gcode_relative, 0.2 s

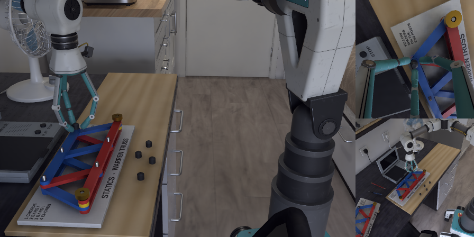R 590 -121 69, 0 0 -100, -40 91 0, 22, tips 0 -17 199, 15 9 199, -15 9 199. Base. Camera 495 778 513, -16 -88 -44, -98 19 0

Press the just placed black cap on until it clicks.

G91 G1 X0.2 Y0.2 Z3.7 A0.0 B0.0 C0.0 S22.8
